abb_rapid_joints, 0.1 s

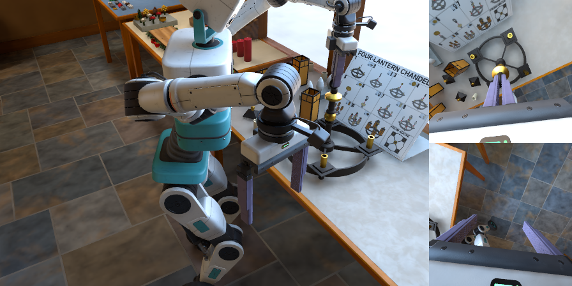R joints 30 127 -24 81 -60 105 -152, 234 -619 1145, 0 0 -100, -77 -64 0, 128. L joints 126 3 -112 63 -50 91 65, 494 3 1086, 0 0 -100, 18 -98 0, 7. Torso joints 326. Base. Camera 171 -1184 1701, -7 81 -59, 100 5 -5
T_ROB_R: MoveAbsJ [30.3,126.7,-23.6,80.7,-60.1,105.5,-152.3], vmax, fine, tool0;
T_ROB_R: g_MoveTo 128.0;
T_ROB_L: MoveAbsJ [126.0,2.5,-111.8,63.4,-49.6,91.0,64.7], vmax, fine, tool0;
T_ROB_L: g_MoveTo 7.2;
Set_torso [325.7];
Set_base [0.0,0.0,0.0];

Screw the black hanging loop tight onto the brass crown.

T_ROB_R: MoveAbsJ [30.4,126.7,-23.7,80.9,-60.2,105.4,-152.2], vmax, fine, tool0;
T_ROB_L: MoveAbsJ [124.1,3.4,-108.5,63.7,-52.9,92.4,38.8], vmax, fine, tool0;
T_ROB_L: g_MoveTo 0.0;
Set_base [-0.2,0.0,0.0];
